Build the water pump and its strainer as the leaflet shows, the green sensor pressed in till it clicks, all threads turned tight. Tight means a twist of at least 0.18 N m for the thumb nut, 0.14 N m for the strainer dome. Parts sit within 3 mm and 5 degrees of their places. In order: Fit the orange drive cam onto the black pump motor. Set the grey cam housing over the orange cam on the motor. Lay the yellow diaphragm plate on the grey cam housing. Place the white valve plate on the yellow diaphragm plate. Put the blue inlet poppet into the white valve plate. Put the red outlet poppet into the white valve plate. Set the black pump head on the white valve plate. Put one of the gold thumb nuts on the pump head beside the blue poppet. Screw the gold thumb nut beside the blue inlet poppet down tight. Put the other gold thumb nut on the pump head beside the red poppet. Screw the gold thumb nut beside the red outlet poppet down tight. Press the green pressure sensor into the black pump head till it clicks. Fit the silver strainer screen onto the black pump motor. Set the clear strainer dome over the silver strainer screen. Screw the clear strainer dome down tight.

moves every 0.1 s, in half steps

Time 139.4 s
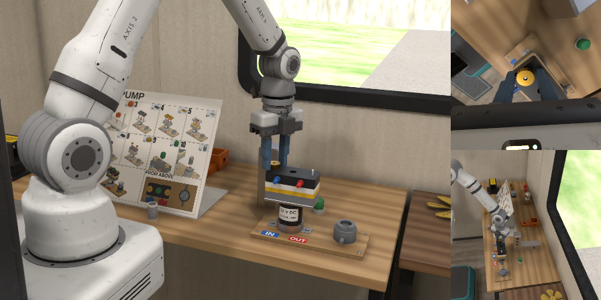C519 R529604519500600500578500562035e479481474

R499500498500390500500
R499500498500392500500
R500500500500392500500
R500498500501390502500
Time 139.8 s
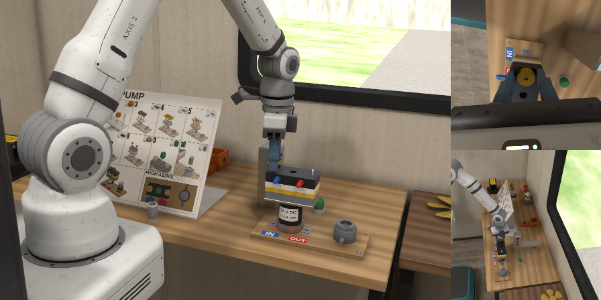C519 R529604519500600500508500600035e479481474

R500498500501390502500
R500500500502390499500
R500500500502390499500
R500500500500390500500
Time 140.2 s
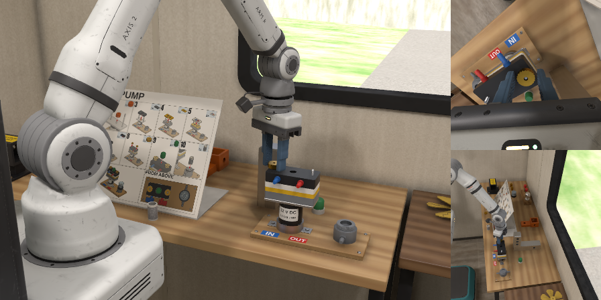C519 R529604519500600500431500573035e479481473

R500500500500390500500
R500500500500390500500
R500498500500392500500
R500498500500392500500
